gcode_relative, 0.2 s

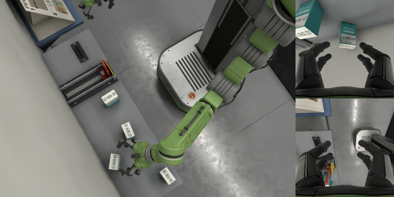R 448 -295 166, -3 0 -100, -100 0 3, 69, tips 18 -43 147, 18 43 147, -18 43 147, -18 -43 147. L 664 272 136, 59 -28 -76, 42 91 -1, 73, tips 18 45 146, 18 -45 146, -18 -45 146, -18 45 146. Base. Camera 603 334 1343, -11 -17 -98, -85 52 0

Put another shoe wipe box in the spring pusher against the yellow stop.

T1 G91 G1 X-0.5 Y0.3 Z0.3 A0.0 B0.0 C0.0 S70.0
T2 G91 G1 X6.3 Y7.4 Z-1.6 A0.2 B-0.2 C-1.4 S73.7
